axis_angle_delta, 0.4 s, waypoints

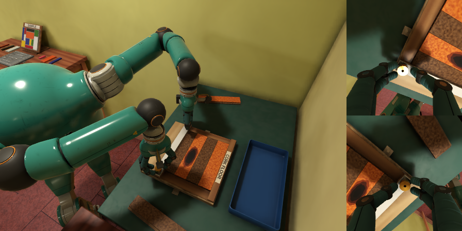R 358 282 38, -1 -2 -100, -23 -97 2, 25, tips 0 -22 145, 12 21 146, -12 20 146. L 236 473 38, -1 0 -100, 82 -57 0, 25, tips 0 21 145, 12 -21 147, -12 -21 146. Base. Camera 700 172 585, -66 34 -68, 49 87 -5

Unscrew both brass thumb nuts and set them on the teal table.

right position: 0.2 -0.2 0.3; rotation: 0.00 -0.02 -1.00 48.4; gripper: 2.7; thumb: 0.0 -0.1 0.0; index: 0.0 0.1 0.0; middle: 0.0 0.1 0.0
left position: -0.1 -0.1 0.3; rotation: 0.00 0.00 -1.00 48.4; gripper: 2.7; thumb: 0.0 0.1 0.0; index: 0.0 0.0 0.0; middle: 0.0 0.0 0.0
base: 0.0 0.0 0.0
